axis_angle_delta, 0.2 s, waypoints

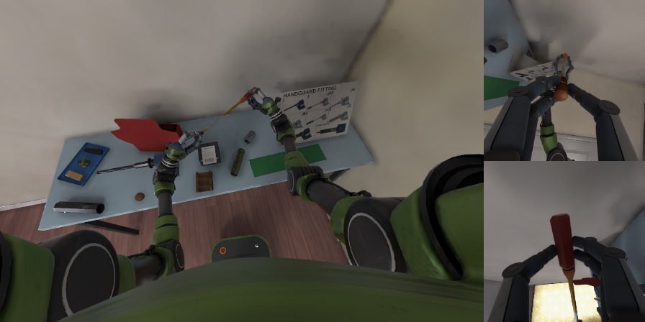R 784 -137 337, 78 62 -3, -2 -3 -100, 19, tips 0 -17 144, 12 18 146, -12 19 146. L 584 126 320, 63 -78 3, 11 13 99, 1, tips 0 10 144, 12 -13 146, -12 -3 145. Base. Camera 98 -8 961, 47 -6 -88, -12 -99 0

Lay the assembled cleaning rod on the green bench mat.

right position: 0.1 0.0 0.0; rotation: 0.79 0.61 0.05 0.4; gripper: 0.4; thumb: 0.0 2.5 -1.2; index: 0.0 -2.3 -1.0; middle: 0.0 -2.7 -1.3
left position: 0.1 0.0 0.0; rotation: 0.62 -0.78 0.04 5.5; gripper: 0.0; thumb: 0.0 -1.1 -0.5; index: 0.0 1.4 -0.6; middle: 0.0 0.4 -0.2
base: 0.0 0.0 0.0
